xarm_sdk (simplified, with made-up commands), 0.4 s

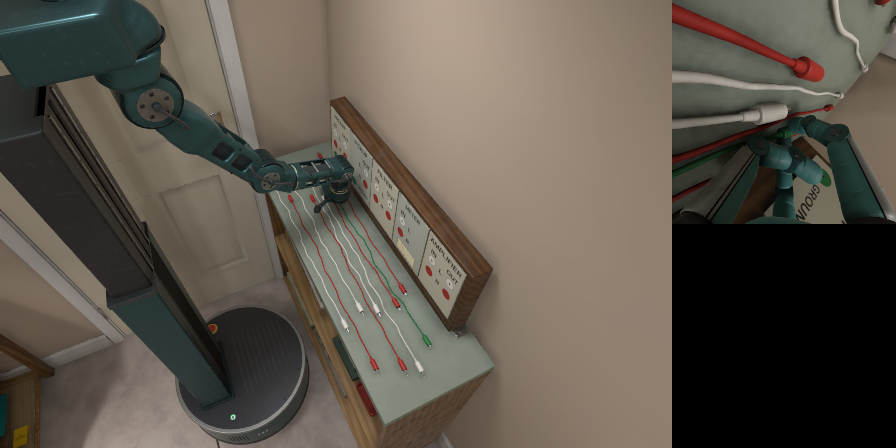R 502 212 858, 7 76 -64, 5 64 77, 22, tips 0 30 106, 13 7 152, -11 7 151. Base. Camera 151 -727 1864, 23 59 -77, 92 -39 -2
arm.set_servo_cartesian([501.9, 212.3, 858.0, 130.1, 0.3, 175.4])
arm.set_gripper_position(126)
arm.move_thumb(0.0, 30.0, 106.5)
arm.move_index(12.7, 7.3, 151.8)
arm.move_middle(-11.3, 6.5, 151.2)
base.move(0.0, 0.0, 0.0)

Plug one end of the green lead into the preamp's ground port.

arm.set_servo_cartesian([499.3, 211.5, 868.0, 130.5, -0.1, 175.4])
arm.set_gripper_position(38)
arm.move_thumb(0.0, 29.8, 106.6)
arm.move_index(-1.6, -0.5, 143.5)
arm.move_middle(4.2, -2.7, 143.1)
base.move(-0.3, 0.0, 0.0)
